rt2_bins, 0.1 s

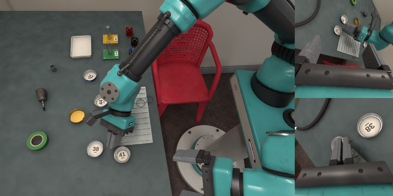R 668 140 60, 15 71 -69, 81 -49 -33, 2. L 486 249 201, 84 -18 -51, 20 -77 60, 94. Camera 601 294 631, -6 -50 -87, -100 -3 8

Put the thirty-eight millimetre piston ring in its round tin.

0 139 131 127 129 136 125 241 128 128 128 128 128 128 0
